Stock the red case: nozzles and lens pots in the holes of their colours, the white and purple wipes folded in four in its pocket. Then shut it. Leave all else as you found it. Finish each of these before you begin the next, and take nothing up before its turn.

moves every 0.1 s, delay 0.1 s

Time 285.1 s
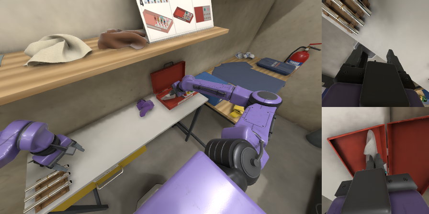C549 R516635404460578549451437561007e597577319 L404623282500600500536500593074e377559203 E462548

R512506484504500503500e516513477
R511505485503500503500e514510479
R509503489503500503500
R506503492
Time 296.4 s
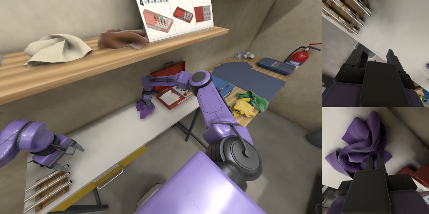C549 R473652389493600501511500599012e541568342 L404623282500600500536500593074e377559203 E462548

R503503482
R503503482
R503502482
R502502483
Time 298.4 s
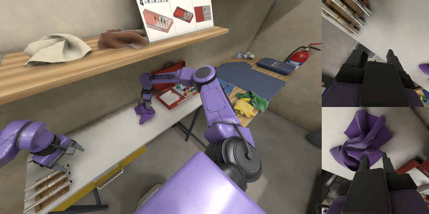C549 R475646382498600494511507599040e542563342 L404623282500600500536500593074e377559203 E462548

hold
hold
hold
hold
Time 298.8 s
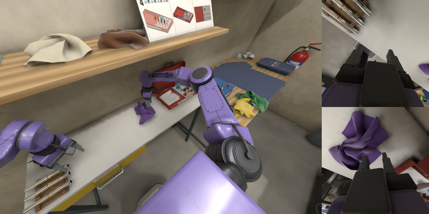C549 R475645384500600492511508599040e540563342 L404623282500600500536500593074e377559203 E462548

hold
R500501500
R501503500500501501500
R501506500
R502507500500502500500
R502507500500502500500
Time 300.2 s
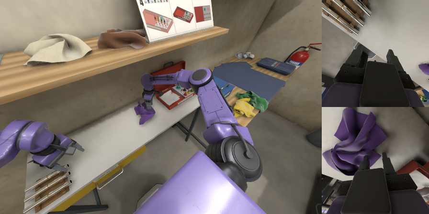C549 R476651384499600493516508598040e540565342 L404623282500600500536500593074e377559203 E462548

R500505500
R500505500
R500504500
R500504500
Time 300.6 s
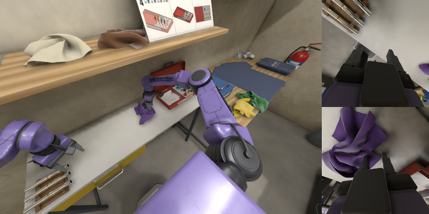C549 R476653384498600493516508598040e540566342 L404623282500600500536500593074e377559203 E462548

R500500500
hold
hold
hold
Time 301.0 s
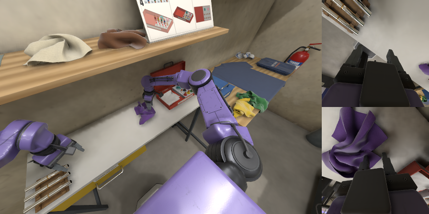C549 R476653384498600493516507598040e540566342 L404623282500600500536500593074e377559203 E462548

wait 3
R500501500
R500502500
R500504499
R500504499500500500460
R500503499
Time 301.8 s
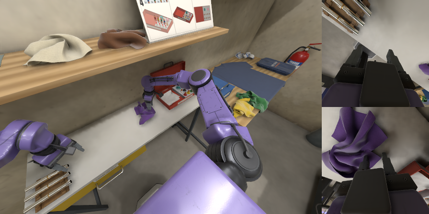C549 R476653384498600493516507598040e540566342 L404623282500600500536500593074e377559203 E462548

hold
R500502499
hold
hold
hold
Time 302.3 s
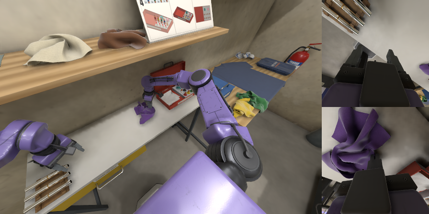C549 R476653384498600493516507598003e540566342 L404623282500600500536500593074e377559203 E462548

hold
R500497498
R500490495501501501500
R500481492502502503500
R501475490502503503500
R502472487502505503500
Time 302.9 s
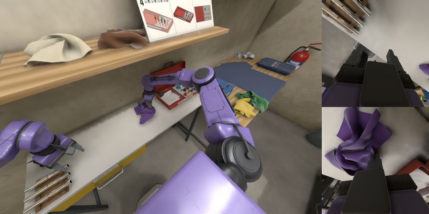C549 R476649382496600494518506598002e542564341 L404623282500600500536500593074e377559203 E462548

R501472484501507503500
R501474482501508503500
R501476481500509503500e520487495
R501477481500509502500e519490495
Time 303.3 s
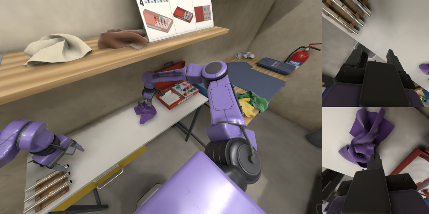C549 R477639377492600497525505597002e550557340 L404623282500600500536500593074e377559203 E462548

R501479482500508502500e516491495
R500484486500506501500
R501489491500505501500
R500494495
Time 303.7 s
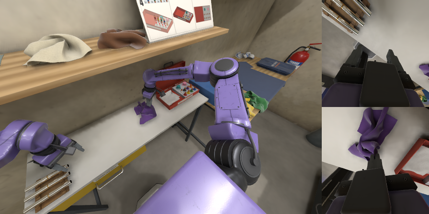C549 R477632371489599498534505594002e556553338 L404623282500600500536500593074e377559203 E462548

hold
hold
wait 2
R499497493501503501500 L502500499500498499500
R497494486502507501500 L505500498499495497500
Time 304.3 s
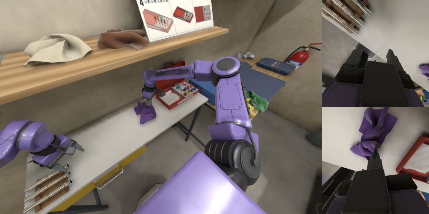C549 R477631370489599498536506593002e557553338 L404623282500600500536500593074e377559203 E462548

R496490476504511502500 L508500497499491495500
R495488469504514503500 L510500496499488493500
R494487465504516503500 L510500496499487492500
R493486465504517503500e508486492 L511499496498487492500
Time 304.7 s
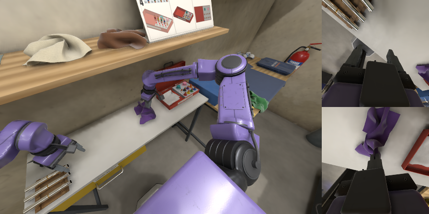C549 R476629363486599504546503589002e560549336 L406623281505600499527500596074e377560202 E462548

R493486465505517503500 L511500496498487492500
R494486466505517504500 L511501496498487492500
R495485466504517503500 L511501496499487491500
R496485466502517503500 L512502495500487490500
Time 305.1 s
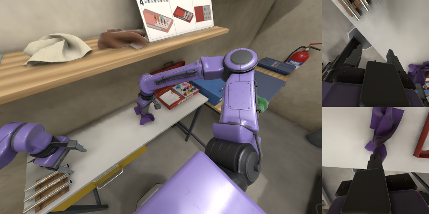C549 R474623351484598513564500577002e562543333 L410623280515599499511500599074e376562201 E462548

R496485467499517503500 L513502495501488489500
R497486469497517503500 L513503495502488488500
R498486470496517503500e497484491 L514504495502488487500
R498486471496517502500e496484491 L514505495503488486500
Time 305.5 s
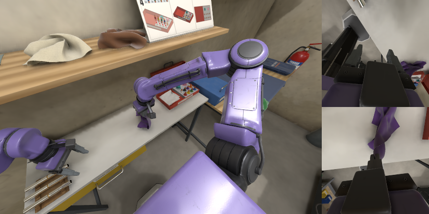C549 R473618339483597517578503562002e561536329 L415624278528596503495499600074e375566197 E462548

R498485470496517502500e496484490 L514505495503488486500
R498485470496517502500 L514505495503488486500
R498485470497517503500 L513505495503488486500
R498485471496517503500 L513505495503488486500
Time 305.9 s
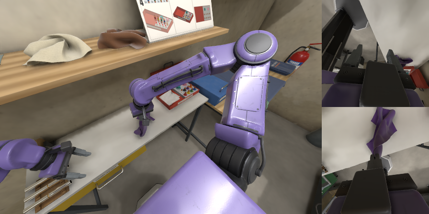C549 R472613328484597516590507544002e559530325 L419626277542590511480497598074e375571189 E462548

R499485471496517503500 L513505496503488486500
R499483472496517503500 L514504496503488486497
R499481473496517502500e497485485 L515505496504489486507
R498479474495516501500e498490490 L515505496505489486505
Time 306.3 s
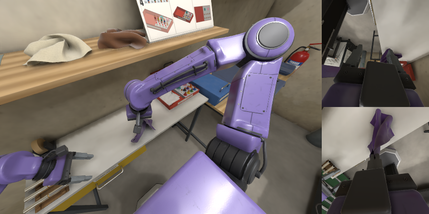C549 R472607318484597516596512523002e558523319 L424628275555581522465498594071e375576182 E462548

R498477475494516500500e499495495 L516506496507490485500
R498476477494515500500e499497497 L517507496508491485495
R498474478494516499500e499498498 L517508496508492486500
R499473478494515499500e499497497 L518507496508492486495
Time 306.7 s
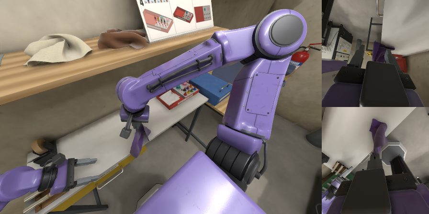C549 R471599309486598513599514503002e558520316 L430630274565568535453499589061e377579174 E462548

R499473478493516499500e499494493 L517507497508491486500
R499473479494515499500e499490488 L517507497509491486496
R498475480494515499500 L516506497508492487500
R498477482495513500500 L514506497507493488500
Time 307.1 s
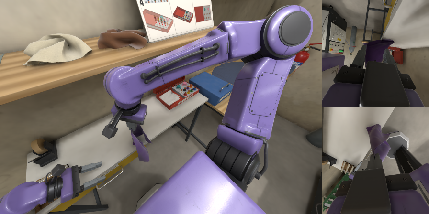C549 R471590301489599508598513483002e557518314 L436632273571552548444499583052e380582167 E462548

R499482486496510500500 L510504497506494490500
R500487490497507500500 L507504498504495493500
R500493495
R500497498499502500500 L502501500501499499503
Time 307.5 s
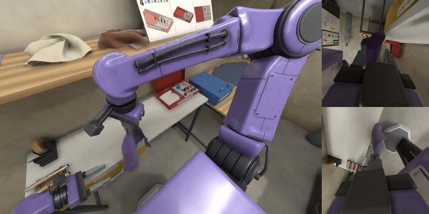C549 R470583296490599504594511469002e558515309 L440634272572539557438500578052e381584164 E462548

hold
R500500500 L500500500500500500495
hold
hold
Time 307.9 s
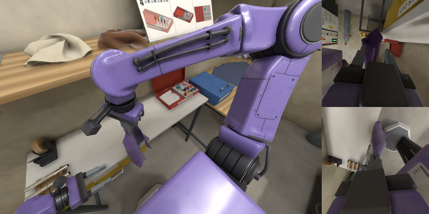C549 R470582295490599504594511467002e558514309 L441634272572538558437500578050e382584163 E462548

hold
hold
hold
hold
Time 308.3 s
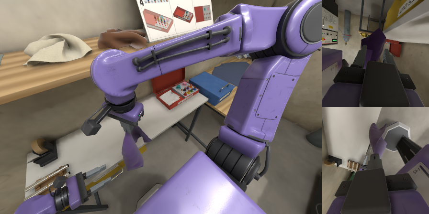C549 R470582295490599504594511467002e557514309 L441634272572538558437500578050e382584164 E462548

hold
hold
hold
hold
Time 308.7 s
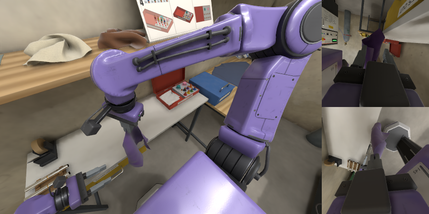C549 R470582295490599504594511467002e557514309 L441634272572538558437500578050e382584164 E462548

hold
hold
hold
hold
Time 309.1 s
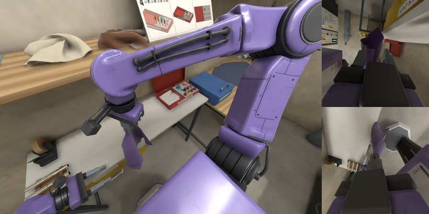C549 R470582295490599504594511467002e557514309 L441634272572538558437500578050e382584164 E462548

hold
hold
hold
hold
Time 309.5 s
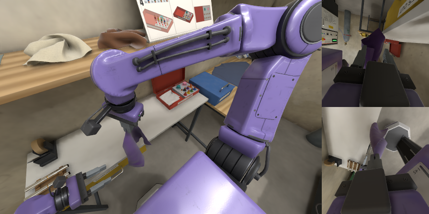C549 R470582295490599504594511467002e557514309 L441634272572538558437500578050e382584164 E462548

hold
hold
hold
hold
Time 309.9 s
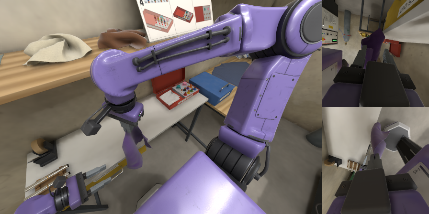C549 R470582295490599504594511467002e557514309 L441634272572538558437500578050e382584164 E462548

hold
hold
hold
hold
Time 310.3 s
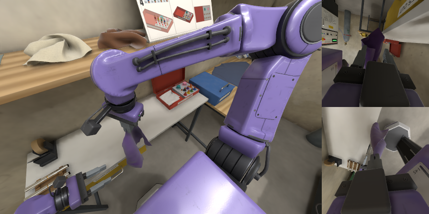C549 R470582295490599504594511467002e557514309 L441634272572538558437500578050e382584164 E462548

hold
hold
hold
hold
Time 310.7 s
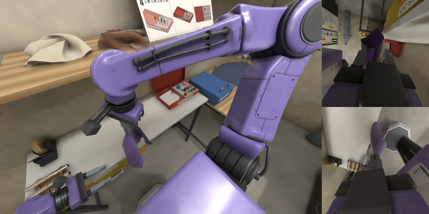C549 R470582295490599504594511467002e557514309 L441634272572538558437500578050e382584164 E462548

hold
hold
hold
hold
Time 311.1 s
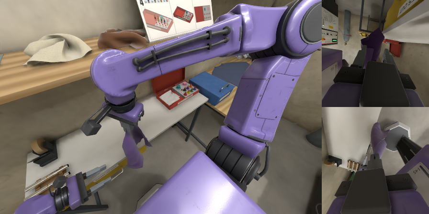C549 R470582295490599504594511467002e557514309 L441634272572538558437500578050e382584164 E462548

hold
hold
hold
hold
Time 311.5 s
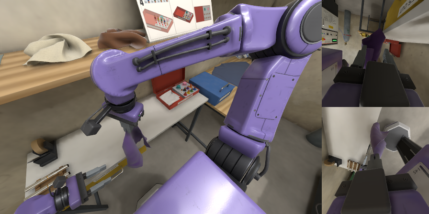C549 R470582295490599504594511467002e557514309 L441634272572538558437500578050e382584164 E462548

hold
hold
hold
hold
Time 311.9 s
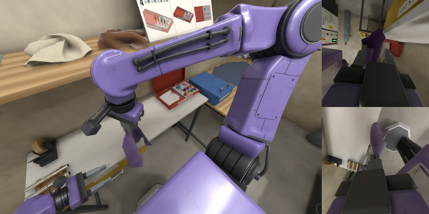C549 R470582295490599504594511467002e557514309 L441634272572538558437500578050e382584164 E462548

hold
hold
hold
hold
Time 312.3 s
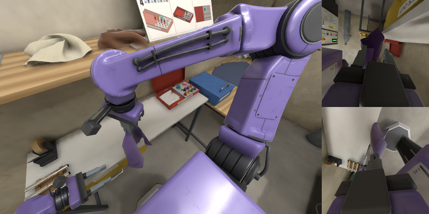C549 R470582295490599504594511467002e557514309 L441634272572538558437500578050e382584164 E462548

hold
hold
hold
hold
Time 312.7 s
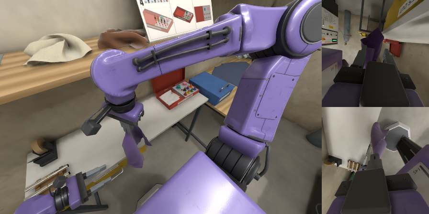C549 R470582295490599504594511467002e557514309 L441634272572538558437500578050e382584164 E462548

hold
hold
hold
hold
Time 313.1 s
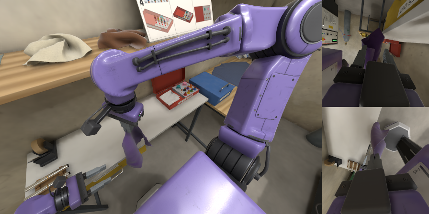C549 R470582295490599504594511467002e557514309 L441634272572538558437500578050e382584164 E462548

hold
hold
hold
hold
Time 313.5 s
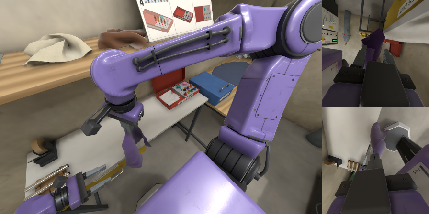C549 R470582295490599504594511467002e557514309 L441634272572538558437500578050e382584164 E462548

hold
R500500500501495500500e498506510 L501499500
R500500500501488499500e497511518 L501499500501500499500
R500500501502480499500 L502498500
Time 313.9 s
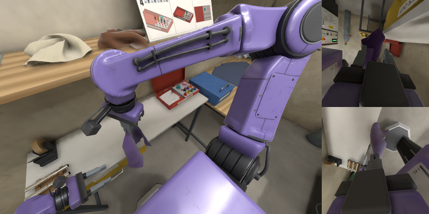C549 R470582295490599504594511469002e557515309 L441634272572538558437500578050e382584164 E462548

R500500501502474499500e497513517 L502498501501500498500
R500500500503468499500 L503497500
R500500499504463498500 L503498500501500498503
R500500500504461498500e496513516 L503498500
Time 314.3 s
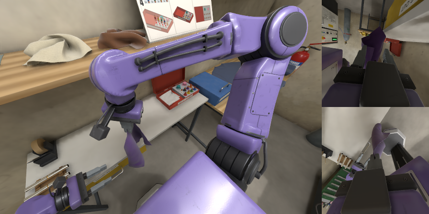C549 R470582295490599503599510498002e556519316 L441634272573536559437500578050e382584163 E462548

R500500500504460498500 L502498500501500499496
R500500500504460499500 L502498500501501499500
R500500500504460499500e496515515 L502498500502500498497
R501500500504460498500 L503497500
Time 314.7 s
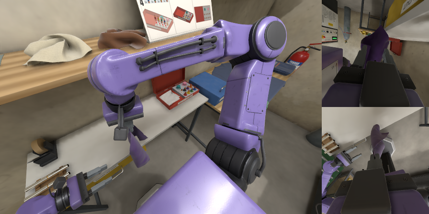C549 R470582295490599504589507546002e555524321 L442633272573534559437500578049e382584163 E462548

R500500500504460498500 L502497500501500499500
R500500500504460498500e495514513 L502497500501500499500
R500500500504460499500 L502498500501500498500
R500500500504459498500 L503498500501500498500
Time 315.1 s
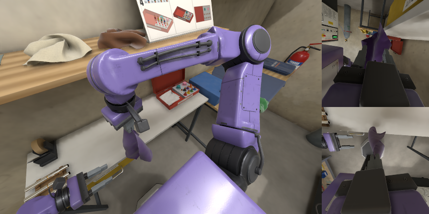C549 R470582295490599504556502583002e553529326 L443632272574532560437500578049e382585163 E462548

R500500500504459498500 L503497500
R500500500504460498500e493514511 L503497500501500499500
R500500500504460499500 L502498500502500499503
R500500500504460499500 L502498500502500498500
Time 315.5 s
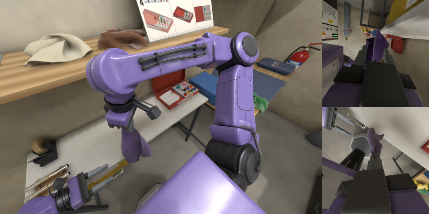C549 R470582295490599504509497600002e551533329 L444631272574530560437500578049e382585163 E462548

R500500500504460499500 L502498500501500498497
R500500500504460498500e493515510 L502497500501500498500
R500500500504460498500 L503497500
R500500500504460498500 L503498500501500499500
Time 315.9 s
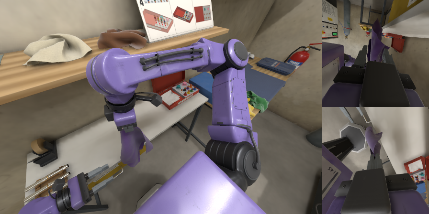C549 R470582295490599504460493591002e549538333 L445630272575527560437500578047e382585163 E462548

R500501500504460498500 L503498500501500499500
R500500499504460499500e492516508 L502498500502500498500
R500500499504459499500 L502497500502500498503
R500500500504459499500 L502498500
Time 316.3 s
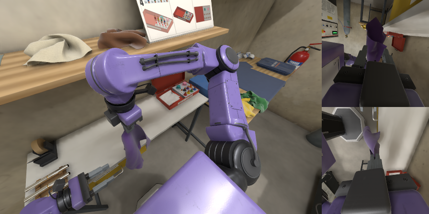C549 R470582295490599504421490561002e546543336 L446630272575525561437500578047e382586163 E462548

R500500501504460498500 L502497501501500499496
R500500500504463498500e492514506 L502498500501500499500
R500500500504466499500 L502498500
R500500500503471499500 L502498500501500498500
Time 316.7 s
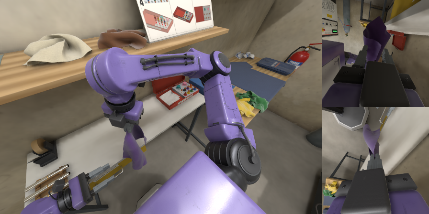C549 R470582295490599503402490515002e543548338 L446629272576523561437500578046e382586163 E462548

R500500500503477499500 L502498500
R501500500502483499500 L502498500
R500500499501487500500
hold
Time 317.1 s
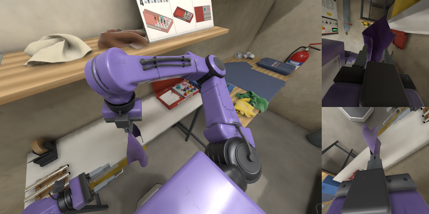C549 R470582295490599504402491484002e541552339 L447628272576521561437500578046e382586163 E462548

R500500500
hold
hold
hold
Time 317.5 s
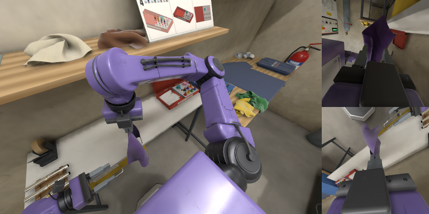C549 R470582295490599503403491478002e541552339 L447628272576521561437500578046e382586163 E462548

hold
R500500500500499500500
hold
hold
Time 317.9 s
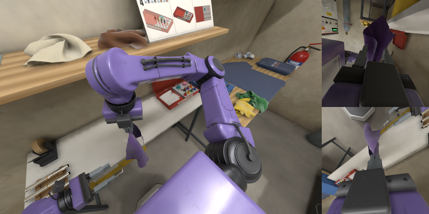C549 R470582295490599503403491478002e541552339 L447628272576521561437500578046e382586163 E462548

hold
hold
hold
hold
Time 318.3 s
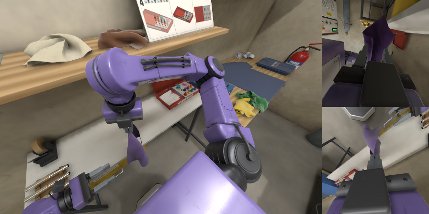C549 R470582295490599503403491477002e541553339 L447628272576521561437500578046e382586163 E462548

hold
hold
hold
hold
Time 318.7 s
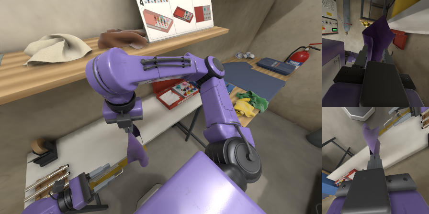C549 R470582295490599503403491477002e541553339 L447628272576521561437500578046e382586163 E462548

hold
hold
hold
hold
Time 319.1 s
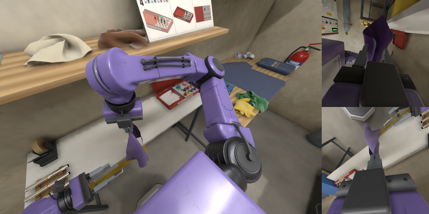C549 R470582295490599503403491477002e541553339 L447628272576521561437500578046e382586163 E462548

hold
hold
hold
hold
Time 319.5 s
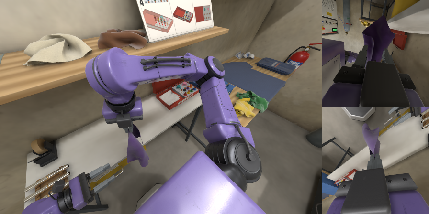C549 R470582295490599503403491477002e541553339 L447628272576521561437500578046e382586163 E462548

hold
hold
hold
hold
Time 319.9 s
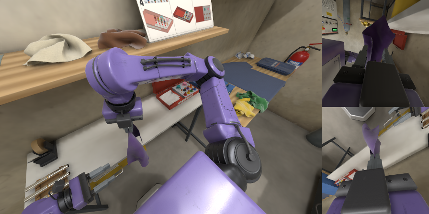C549 R470582295490599503403491477002e541553339 L447628272576521561437500578046e382586163 E462548

hold
hold
hold
hold
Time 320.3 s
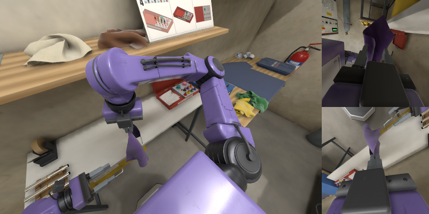C549 R470582295490599503403491477002e541553339 L447628272576521561437500578046e382586163 E462548

hold
hold
hold
hold
